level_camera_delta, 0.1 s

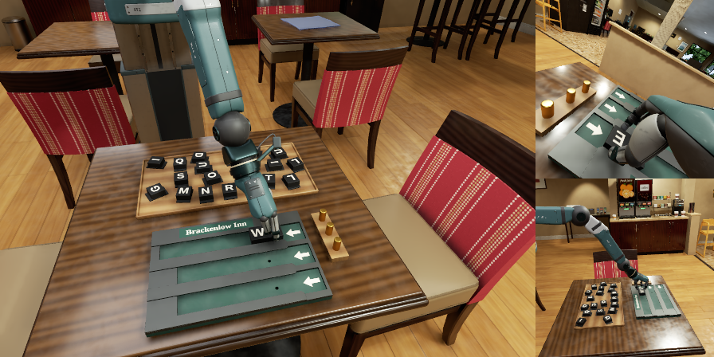R 17 535 494, 24 97 6, 22 1 -98, 20, tips 15 22 125, 15 71 125, 7 44 65. Camera 1328, 1 62 78, 100 -1 0

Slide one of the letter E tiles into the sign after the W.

R493500498500500501485t500506499i501495499m500500500
